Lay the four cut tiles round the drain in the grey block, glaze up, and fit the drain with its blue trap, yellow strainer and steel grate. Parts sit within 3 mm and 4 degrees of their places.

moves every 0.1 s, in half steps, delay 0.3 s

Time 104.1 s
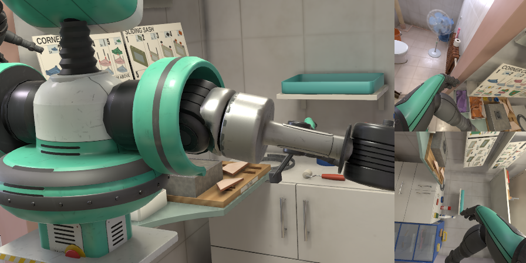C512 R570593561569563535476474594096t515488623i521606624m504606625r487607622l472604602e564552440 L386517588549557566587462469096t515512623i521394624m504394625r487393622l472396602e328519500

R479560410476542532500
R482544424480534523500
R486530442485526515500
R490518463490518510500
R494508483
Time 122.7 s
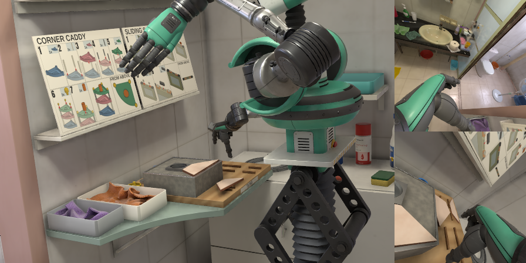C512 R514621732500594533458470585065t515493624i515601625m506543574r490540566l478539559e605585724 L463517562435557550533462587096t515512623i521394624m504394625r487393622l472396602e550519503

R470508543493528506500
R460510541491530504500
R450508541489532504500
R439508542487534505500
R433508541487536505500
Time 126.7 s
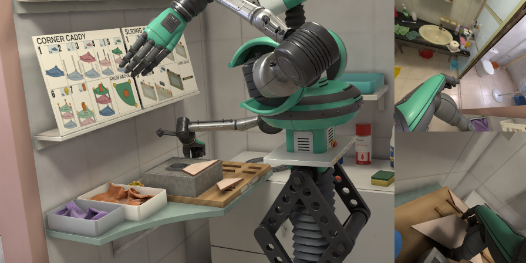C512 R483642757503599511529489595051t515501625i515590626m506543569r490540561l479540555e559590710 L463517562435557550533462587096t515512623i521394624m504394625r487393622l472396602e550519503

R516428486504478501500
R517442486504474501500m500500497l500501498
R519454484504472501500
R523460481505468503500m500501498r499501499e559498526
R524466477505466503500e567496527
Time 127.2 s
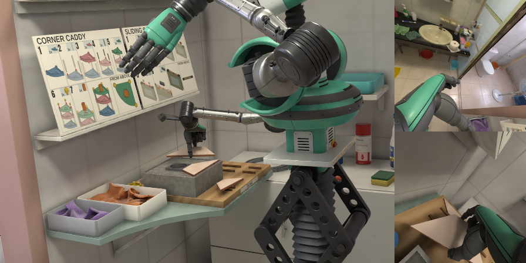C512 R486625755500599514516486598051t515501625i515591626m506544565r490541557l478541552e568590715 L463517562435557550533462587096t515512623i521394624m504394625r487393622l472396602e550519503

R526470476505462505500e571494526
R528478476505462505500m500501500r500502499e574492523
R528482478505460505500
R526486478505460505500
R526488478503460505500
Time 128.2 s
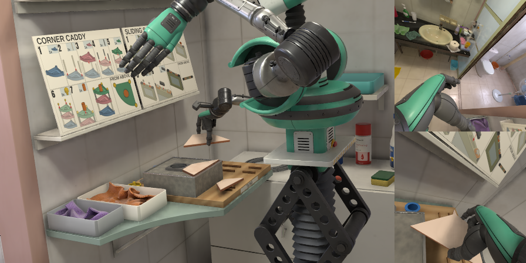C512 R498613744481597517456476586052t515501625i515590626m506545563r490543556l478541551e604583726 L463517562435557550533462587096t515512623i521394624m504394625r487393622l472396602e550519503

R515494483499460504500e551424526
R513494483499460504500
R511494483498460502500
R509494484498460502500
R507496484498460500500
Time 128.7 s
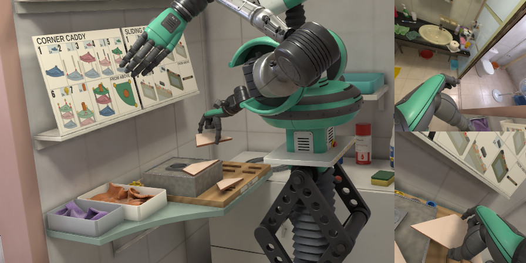C512 R502611739473596509429473565052t515501625i515590626m506545563r490543556l478541551e619566732 L463517562435557550533462587096t515512623i521394624m504394625r487393622l472396602e550519503

R505498487498460500500
R503500487498460498500
R500502490500460498500
R498500490500460498500
R494500491500462498500
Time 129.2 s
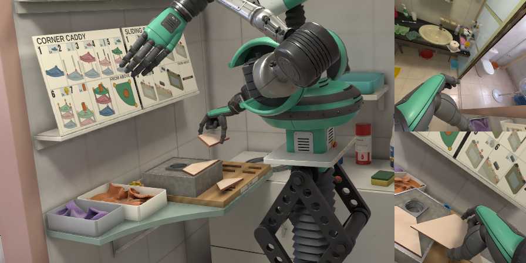C512 R504611735470596498411473537052t515501625i515591626m506545563r490543556l478541551e621545737 L463517562435557550533462587096t515512623i521394624m504394625r487393622l472396602e550519503

R492502493499462496500
R490506492501460494500
R488506490501460494500
R483508489503460493500
R480508492503460493500
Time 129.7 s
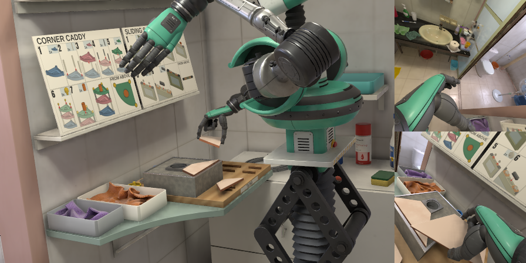C512 R503612732475596488403476505052t515501625i515591626m506545563r490543556l478541551e619550737 L463517562435557550533462587096t515512623i521394624m504394625r487393622l472396602e550519503

R478510492505460493500
R476510493507460492500
R474510495507460492500
R474512495507462492500
R474512495509462492500
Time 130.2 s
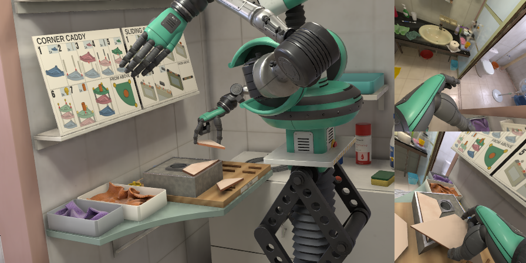C512 R499614730486598484406482470052t515501625i515591626m506545563r490543556l478541551e608567735 L463517562435557550533462587096t515512623i521394624m504394625r487393622l472396602e550519503

R474512495511462494500
R474510493509462494500
R474512493509462494500
R474512495509462496500
R476512495509464496500
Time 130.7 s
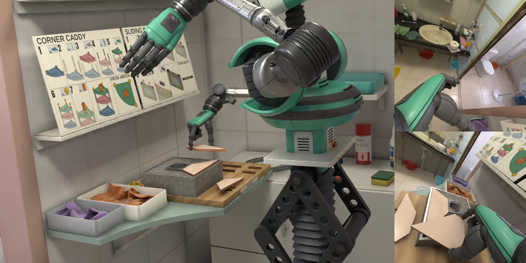C512 R492618729497599488422490438052t515501625i515591626m506545563r490543556l478541551e590574734 L463517562435557550533462587096t515512623i521394624m504394625r487393622l472396602e550519503

R478510494510468498500t501534497
R483508496508472498500
R487506497506480499500
R491504498506486499500
R496502499504492499500
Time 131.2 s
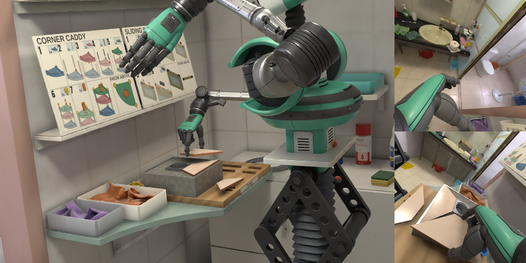C512 R486621728503600496445498417052t515501625i515591626m506545563r490543556l478541551e575575731 L462517562435557550533462587096t515512623i521394624m504394625r487393622l472396602e550519503

hold
hold
hold
hold
R501508496498500502500
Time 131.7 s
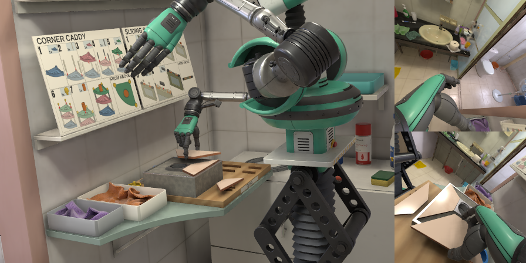C512 R485623727504600499453501412052t515501625i515591626m506545563r490543556l478541551e571574731 L463517562435557550533462587096t515512623i521394624m504394625r487393622l472396602e550519503

R501516494498502502500
R501520496
R500514498
R500508498
R500502498
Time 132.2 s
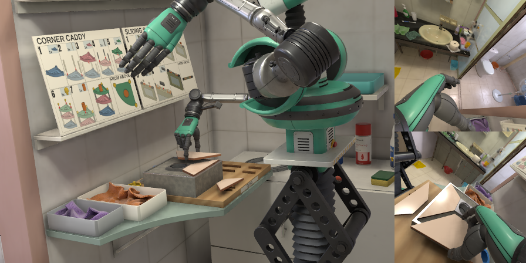C512 R485625727503600498452500412052t515501625i515591626m506545563r490543556l478541551e572575730 L463517562435557550533462587096t515512623i521394624m504394625r487393622l472396602e550519503

hold
hold
R502500500t500526499i502475499
Rt500509501i501492501
R500500500t500499500i500501500
R500500500498500502500t500499500
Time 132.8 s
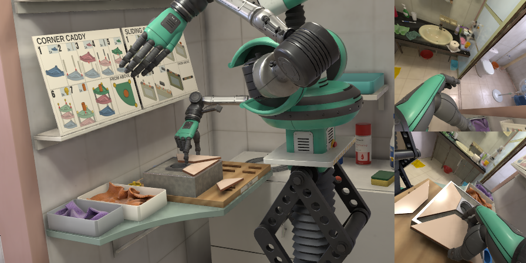C512 R485627726503600498452500412052t514501625i515591626m506545563r490543556l478541551e572576730 L463517562435557550533462587096t515512623i521394624m504394625r487393622l472396602e550519503

R500496502495500505500t500498500i499501500
R503490505489500506500t500498500i499502500
R503488505485500507500t501497500i500502500
R503490503483500508500t500499500i500503500m500499503r500498502l500499502
R497496497t500499500m500498507r500499504l501497503
R493500487m500498507r500498507l501498505
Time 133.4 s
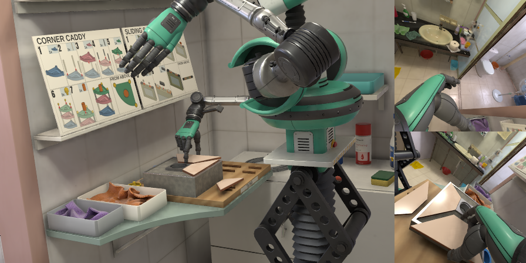C512 R485626727499600493452494412057t514498624i514594626m506545563r490543556l478541551e573576730 L463517562435557550533462587096t515512623i521394624m504394625r487393622l472396602e550519503

R492500483m500499507l500500504
R492500483t501500500m500500505r500500503l500500503
R492500483t501502500r500500502
R493502485r500500502l501500502
R494500489
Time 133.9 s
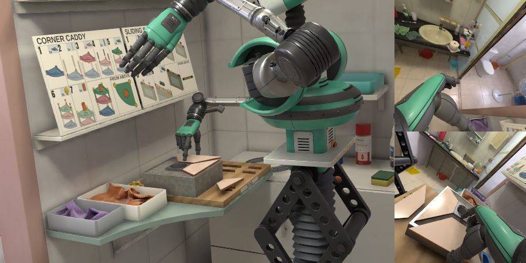C512 R484625725497599488452488413060t514495624i515597626m506543571r490541563l478539557e573577729 L463517562435557550533462587096t515512623i521394624m504394625r487393622l472396602e550519503

R494500493t500502501r500499501
R497498495e500494502
R500498498t500503501
R503492503
R504486507
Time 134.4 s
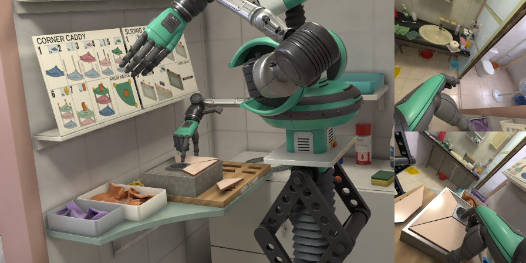C512 R482625722497599488452488413060t515495624i515597626m506543574r490541565l479539559e572578729 L463517562435557550533462587096t515512623i521394624m504394625r487393622l472396602e550519503

R504478507t500501500
R501476504t500499500r500500501
R500484500l500500501
Rm500500501
hold
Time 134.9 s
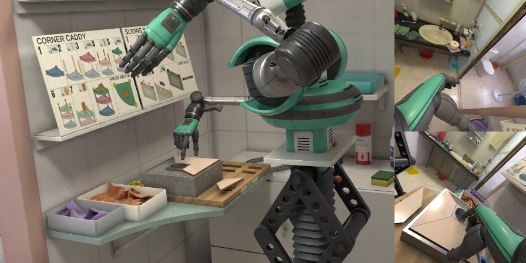C512 R483622723497599488452488413057t515498625i515597626m506543574r490540565l479539559e573576730 L463517562435557550533462587096t515512623i521394624m504394625r487393622l472396602e550519503

hold
R514500491501492504500t500497500i500503500
R528500478503482505500
R542500468506472507500
R547500463506466509500
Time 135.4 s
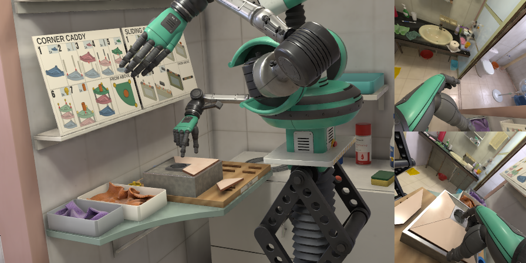C512 R484621722496599488454487412060t515496625i514598626m506543574r490540566l479539560e573576730 L463517562435557550533462587096t515512623i521394624m504394625r487393622l472396602e550519503

R549500463506462511500
R545500464504460511500
R542500468504460509500
R541502471502460510500
R537500474502462512500
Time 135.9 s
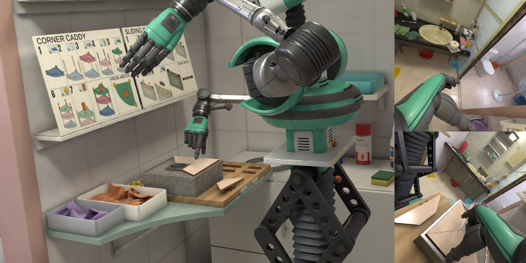C512 R495621713490599491483490402063t515494625i514600626m506543574r490540566l479539560e582577731 L463517562435557550533462587096t515512623i521394624m504394625r487393622l472396602e550519503

R535500474501462512500
R532500477501460512500
R528502480501460512500
R526502480498462511500
R525500482498462511500
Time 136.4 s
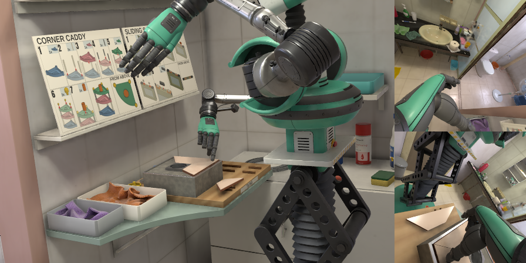C512 R504621706483598489519492402063t515494625i515600626m506543574r490540566l479539560e586577732 L463517562435557550533462587096t515512623i521394624m504394625r487393622l472396602e550519503

R523500485496460511500
R523500485496460511500e499496504
R521502485496462511500
R520500488496462511500
R520500488494460511500
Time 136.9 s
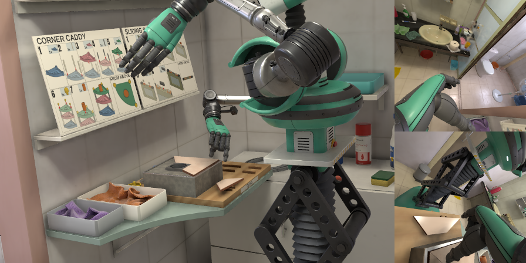C512 R510621701478595480552494415063t515494625i515600626m506543574r490540566l479539560e587577732 L463517562435557550533462587096t515512623i521394624m504394625r487393622l472396602e550519503

R519500486492460510500
R519502486492464510500
R518502488493466508500e495492503
R514504491495470505500e494484509
R511506494495476505500e493488506
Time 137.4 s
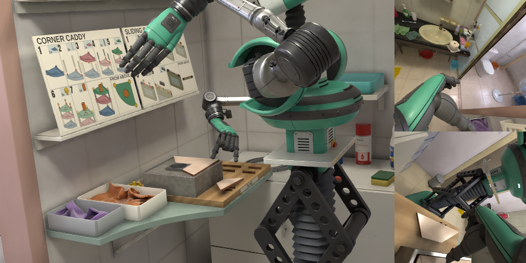C512 R515621697477591467578497437063t515494625i515600626m506543574r490540566l479539560e586577732 L463517562435557550533462587096t515512623i521394624m504394625r487393622l472396602e550519503

R509516494497484503500
R505522497497490503500
R504518499
hold
hold
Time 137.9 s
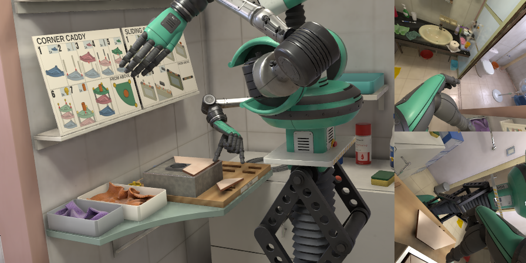C512 R518624695480589459588498453063t515494625i515600626m506543574r490540566l479539560e585576732 L463517562435557550533462587096t515512623i521394624m504394625r487393622l472396602e550519503

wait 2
R498518500502500500500
R498538500
R500550500502502502500
R500552500
R500552502
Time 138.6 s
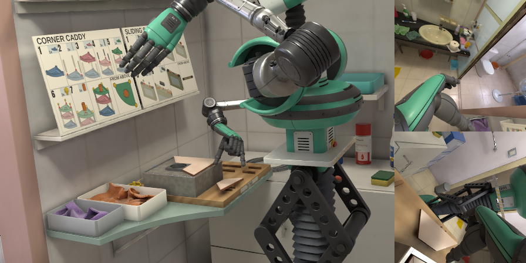C512 R518627695480589459589498454063t515494625i515600626m506543574r490540566l479539560e585577731 L463517562435557550533462587096t515512623i521394624m504394625r487393622l472396602e550519503

R500548502
R502540500
R502530500
R500516500
hold
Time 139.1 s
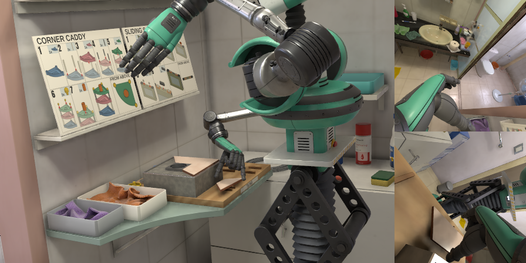C512 R518640696479589460588499453063t515494625i515600626m506543574r490540566l479539560e585581729 L463517562435557550533462587096t515512623i521394624m504394625r487393622l472396602e550519503

R500500500
hold
Rt500501500
R500500500t500507500i500494500
Rt500510500i500490500
Rt500509499i501491499
R500500500t500495499i501491499
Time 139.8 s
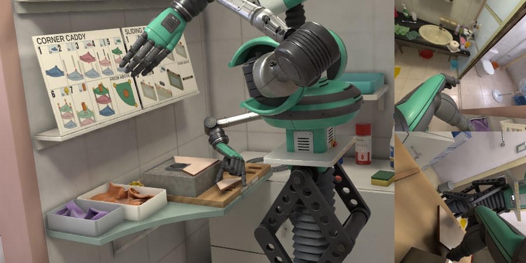C512 R519643696479589460588500453060t515496625i515598626m506543574r490540566l479539560e585581729 L463517562435557550533462587096t515512623i521394624m504394625r487393622l472396602e550519503

Ri500489500
Rt500492500i500487500
Ri500488500
Rt500504501i500499500
Rt500512501i500497500m500500499r500500499l500500499
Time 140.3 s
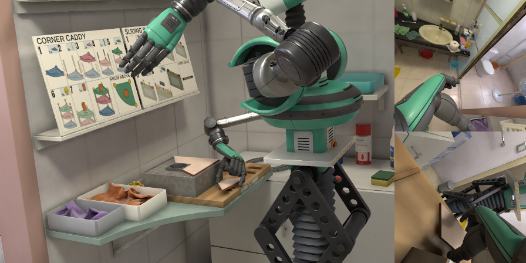C512 R519643696479589460588500453052t515495624i515580625m506543574r490540566l479539560e585581728 L463517562435557550533462587096t515512623i521394624m504394625r487393622l472396602e550519503

Rt500502500m500501500r500500501l500499500
Rt500504499i500495500r500500501
Rt500506499i500495500r500500501
Rt500510500
R500498500t500512500
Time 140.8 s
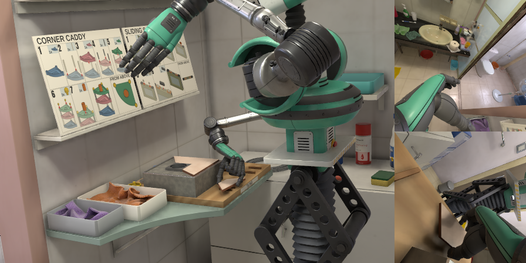C512 R518643696479589460588500453044t515500625i515573625m506544574r490540566l478539560e585581728 L463517562435557550533462587096t515512623i521394624m504394625r487393622l472396602e550519503

R500496500t500507500i501491498m500500499r500500499l500501499
R500490500t500514500i502482496m500500497r500500497l501501498
R498468500t501521498i503474492l501501497
R496446501502504500500i503476493m500500497r500500497
R494430501502510500500t501525498i503476493m500500497r500500497l501500497
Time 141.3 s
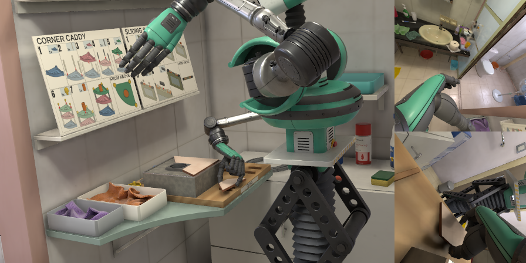C512 R518643696479589460588499453037t515506624i515571625m506544573r490540565l479539559e585581729 L463517562435557550533462587096t515512623i521394624m504394625r487393622l472396602e550519503

R492428502500516500500m500500497r500500497
R489436504500520500500m500500497r500500497l500500498
R485448505500522500500m500500497r500500497l500500498
R481460506500526500500
R479468507500530500500m500500497r500501497l500501498e510486510
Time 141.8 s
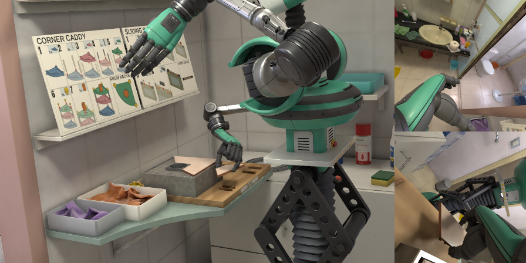C512 R517627696475590463583500444037t515506625i515570625m506544568r490540561l479540555e587577732 L463517562435557550533462587096t515512623i521394624m504394625r487393622l472396602e550519503

R477474505500534500500e514486509
R477478507500538500500m500500497l500501498
R475484507500540500500
R475488509500540500500m500501498r499501499l500501499
R475494507500540500500
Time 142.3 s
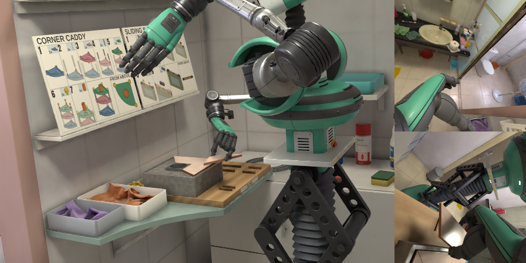C512 R511619698467590472564500423037t515506625i515570625m506544564r490541557l479541552e590574734 L463517562435557550533462587096t515512623i521394624m504394625r487393622l472396602e550519503

R473496508500540500500
R473500508500540500500r500502499
R473500508500540500500
R475500507500540500500
R473500506500540502500
